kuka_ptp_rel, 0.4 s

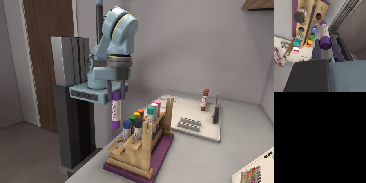R joints 36 55 -26 52 -6 92 -32, 524 -485 226, 0 0 -100, -79 -61 0, 25. Torso joints 590. Base. Camera 768 -894 382, -40 87 -28, 90 43 4

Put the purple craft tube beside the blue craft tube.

PTP_REL {A1 0.27, A2 4.19, A3 1.16, A4 -3.01, A5 0.84, A6 -1.50, A7 0.03}
GRIP(0.0)
